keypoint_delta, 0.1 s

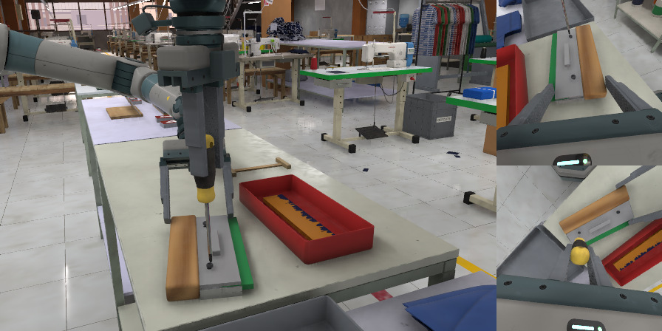R -63 192 600, 1 100 0, 48 0 88, 31. L -104 352 780, 11 64 -76, -99 0 -14, 111. Base. Camera 389, -1 31 95, 100 2 0

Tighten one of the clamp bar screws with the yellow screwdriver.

R500500502528500526473500476 L500500500505500501496500501
